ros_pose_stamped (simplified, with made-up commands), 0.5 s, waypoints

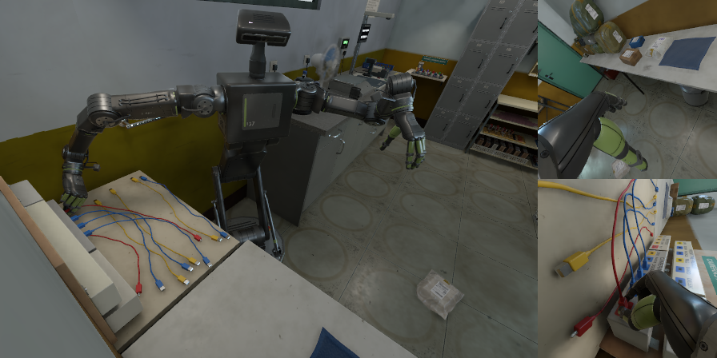R 56 -752 55, 36 -61 -70, 80 59 -10, 0, tips 18 37 123, 16 61 126, 6 45 63, -10 43 56, -22 42 51. L 497 317 390, 0 -1 -100, -100 0 0, 96, tips 15 12 123, 21 -106 124, 4 -106 125, -13 -107 122, -28 -104 102. Base. Camera 948 -363 763, -72 36 -59, 39 92 9
right_pose: {position: {x: 0.0564, y: -0.7515, z: 0.0547}, orientation: {x: 0.397, y: 0.832, z: -0.216, w: 0.322}}
right_gripper: {position: 0.0004}
right_thumb: {thumb_x: 0.0176, thumb_y: 0.0374, thumb_z: 0.1229}
right_index: {index_x: 0.0164, index_y: 0.0607, index_z: 0.1256}
right_middle: {middle_x: 0.0062, middle_y: 0.0448, middle_z: 0.0627}
right_ring: {ring_x: -0.0100, ring_y: 0.0432, ring_z: 0.0559}
right_little: {little_x: -0.0217, little_y: 0.0416, little_z: 0.0511}
left_pose: {position: {x: 0.4973, y: 0.3165, z: 0.3905}, orientation: {x: 0.707, y: -0.707, z: 0.002, w: 0.002}}
left_gripper: {position: 0.0960}
left_thumb: {thumb_x: 0.0150, thumb_y: 0.0120, thumb_z: 0.1231}
left_index: {index_x: 0.0211, index_y: -0.1056, index_z: 0.1242}
left_middle: {middle_x: 0.0040, middle_y: -0.1062, middle_z: 0.1253}
left_ring: {ring_x: -0.0126, ring_y: -0.1069, ring_z: 0.1215}
left_little: {little_x: -0.0282, little_y: -0.1044, little_z: 0.1022}
base: {forward: 0.0000, left: 0.0000, turn_left: 0.000}

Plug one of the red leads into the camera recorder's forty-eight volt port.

right_pose: {position: {x: 0.0558, y: -0.7547, z: 0.0540}, orientation: {x: 0.455, y: 0.799, z: -0.197, w: 0.340}}
right_gripper: {position: 0.0000}
right_thumb: {thumb_x: 0.0187, thumb_y: 0.0666, thumb_z: 0.1086}
right_index: {index_x: 0.0223, index_y: 0.0259, index_z: 0.1072}
right_middle: {middle_x: 0.0061, middle_y: 0.0441, middle_z: 0.0632}
right_ring: {ring_x: -0.0101, ring_y: 0.0435, ring_z: 0.0557}
right_little: {little_x: -0.0210, little_y: 0.0408, little_z: 0.0514}
left_pose: {position: {x: 0.4981, y: 0.3139, z: 0.3909}, orientation: {x: 0.707, y: -0.707, z: 0.001, w: 0.002}}
base: {forward: 0.0000, left: -0.0002, turn_left: 0.000}
